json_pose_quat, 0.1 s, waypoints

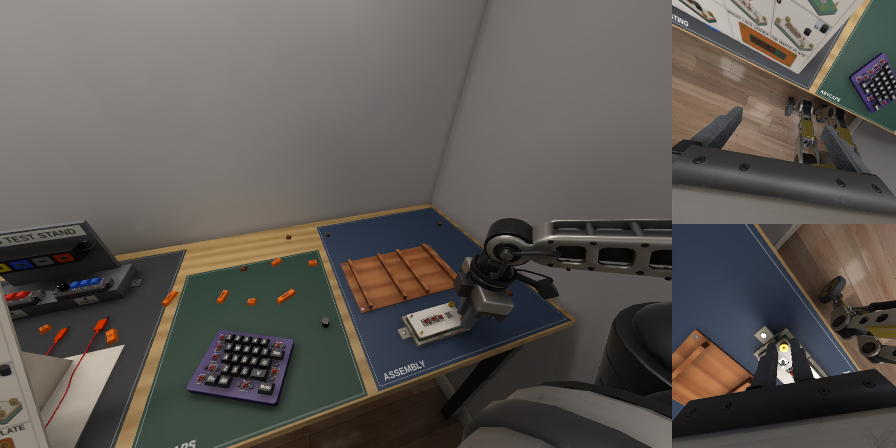R 227 -419 859, 0 0 -100, -78 63 0, 19. L 297 314 1081, 0 0 -100, 0 -100 0, 110. Base. Head -29 36. Camera 117 -42 1300, 71 -39 -58, -48 -88 0
{"right": {"position": [0.227, -0.419, 0.859], "rotation": [0.000, 0.431, -0.902, -0.001], "gripper": 0.019}, "left": {"position": [0.297, 0.314, 1.081], "rotation": [0.000, -1.000, -0.001, -0.001], "gripper": 0.110}, "base": [0.000, 0.000, 0.000], "head": [-0.499, 0.621]}

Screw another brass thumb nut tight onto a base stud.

{"right": {"rotation": [0.000, 0.504, -0.863, -0.001]}, "left": {"position": [0.296, 0.313, 1.081]}, "base": [0.001, 0.000, 0.000], "head": [-0.498, 0.621]}
